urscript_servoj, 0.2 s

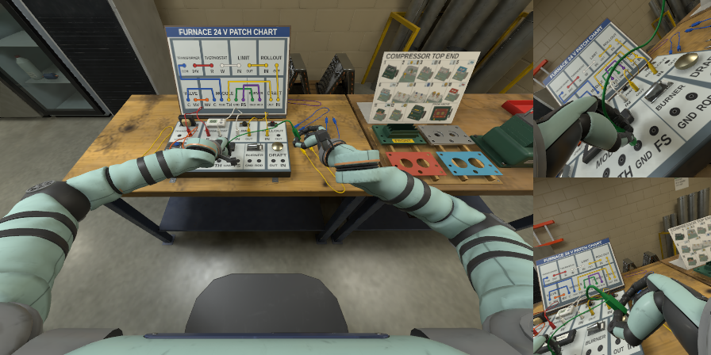R joints 41 48 -39 131 35 -81 150, 497 -81 236, 44 77 -47, 86 -50 0, 3, tips 15 27 90, 16 47 92, 5 37 53. L joints 56 48 -61 100 40 -71 95, 579 145 79, 23 -9 -97, -97 1 -23, 0, tips 13 -34 104, 19 -41 104, 5 -51 106. Torso joints 274. Base. Head 0 49. Camera 118 0 572, 58 0 -81, 0 -100 0
servoj([0.7153, 0.8297, -0.6848, 2.2938, 0.6075, -1.4157, 2.6263]) # right
rq_move(246) # right
set_thumb([0.015, 0.027, 0.090]) # right
set_index([0.016, 0.047, 0.092]) # right
set_middle([0.005, 0.037, 0.053]) # right
servoj([0.9702, 0.8403, -1.0643, 1.7520, 0.7004, -1.2310, 1.6507]) # left
rq_move(255) # left
set_thumb([0.013, -0.034, 0.104]) # left
set_index([0.019, -0.041, 0.104]) # left
set_middle([0.005, -0.051, 0.106]) # left
set_torso([0.274])
set_base([0.000, 0.000, 0.0000])
set_head([-0.0003, 0.8513])

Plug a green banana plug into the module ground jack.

servoj([0.7166, 0.8292, -0.6847, 2.2931, 0.6085, -1.4162, 2.6261]) # right
rq_move(255) # right
set_thumb([0.016, 0.034, 0.087]) # right
set_index([0.017, 0.041, 0.089]) # right
servoj([0.9664, 0.8382, -1.0663, 1.7460, 0.6952, -1.2240, 1.6490]) # left
set_thumb([0.014, -0.047, 0.098]) # left
set_index([0.018, -0.038, 0.102]) # left
set_middle([0.005, -0.040, 0.102]) # left
set_base([0.000, 0.000, 0.0001])
set_head([0.0012, 0.8494])
